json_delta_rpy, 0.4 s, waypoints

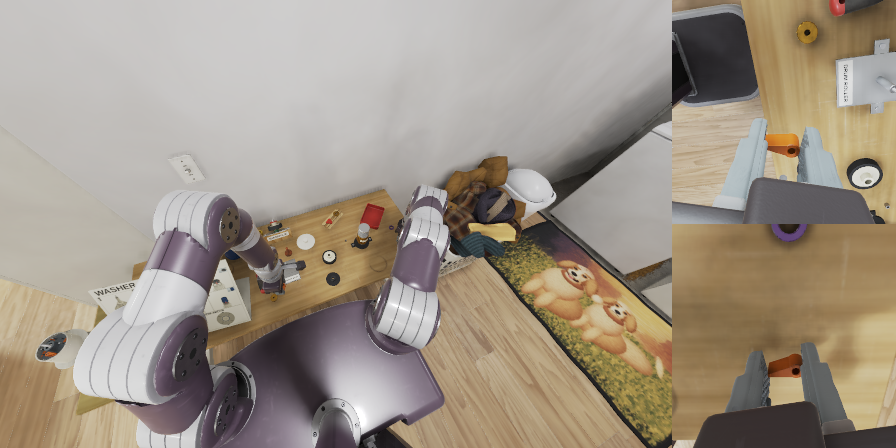R 404 -525 39, 0 0 -100, 17 -99 0, 28. L 326 50 200, 1 0 -100, 95 -32 1, 28. Base. Camera 10 -30 955, 53 -21 -82, -37 -93 0

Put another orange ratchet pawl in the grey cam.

{"right": {"position": {"x": -11.6, "y": 117.1, "z": 80.2}, "rotation": {"roll": 0.1, "pitch": 0.1, "yaw": -9.3}, "grip": 0.23}, "left": {"position": {"x": -0.2, "y": 0.3, "z": 0.1}, "grip": 0.23}, "base": {"forward": 0.0, "left": 0.1, "turn_left": 0.0}}
